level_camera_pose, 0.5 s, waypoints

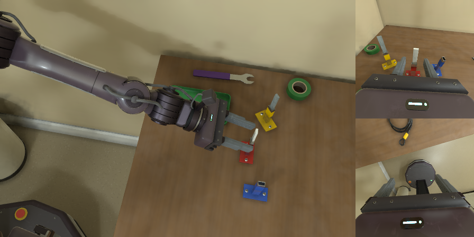R -226 630 40, 0 100 0, -35 0 -93, 110. L 162 756 348, 91 37 -17, -19 0 -98, 48. Camera 850, 0 89 46, 100 0 0
R443658260500600500465500407110 L540689337591537483481500402048

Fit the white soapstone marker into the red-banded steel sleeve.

L529680339591537483481500402094
